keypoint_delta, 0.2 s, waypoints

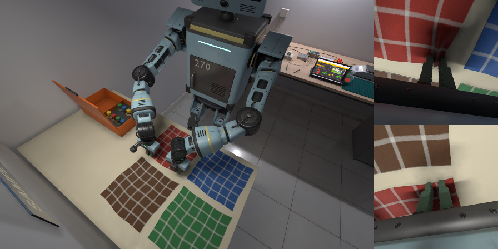R -155 817 507, -1 100 1, -85 -1 53, 13. L -1 817 413, 0 100 0, 84 0 -55, 13. Base. Camera 831, 4 74 67, 100 -6 0

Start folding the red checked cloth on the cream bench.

R504503497492500505506500497 L496503502492500505506500496 B500499500
